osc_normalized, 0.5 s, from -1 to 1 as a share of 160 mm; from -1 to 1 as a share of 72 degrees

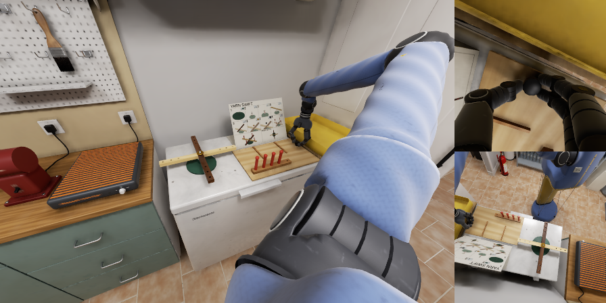R 337 -1055 41, 0 0 -100, -99 12 0, 24, tips 0 -23 176, 15 23 178, -15 23 177. Base. Head -49 35. Camera 110 -77 589, 54 -61 -58, -75 -66 0

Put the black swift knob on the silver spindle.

[0.000, -0.002, 0.133, 0.000, 0.000, 0.000, 0.88, 0.000, 0.009, -0.001, 0.000, -0.009, -0.005, 0.000, -0.013, 0.000, 0.000, 0.000, 0.000, 0.000, 0.000]
